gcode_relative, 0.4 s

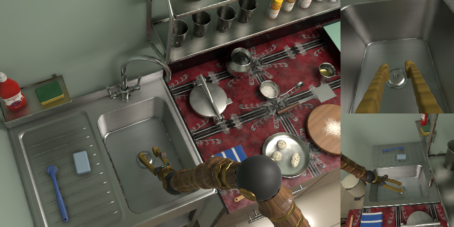R 856 398 719, 70 5 -71, 7 -100 0, 45. Camera 211 693 2584, 39 -22 -90, -39 -92 6

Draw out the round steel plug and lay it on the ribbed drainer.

G91 G1 X-3.1 Y5.4 Z-9.2 A0.0 B0.4 C0.5 S45.4
